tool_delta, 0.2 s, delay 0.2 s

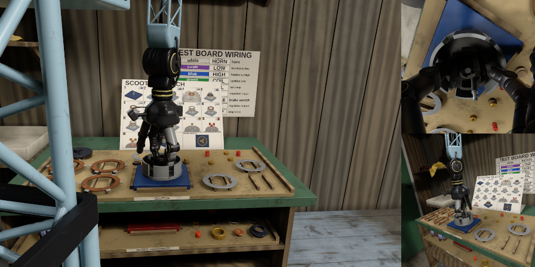R -103 320 836, 0 100 1, -55 -1 83, 61, tips 0 -44 176, 30 100 175, 0 40 178, -30 100 175. Camera 405, 1 28 96, 100 -4 0

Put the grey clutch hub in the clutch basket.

R503503479500500501507t500496500i500511493m500505500r500511493
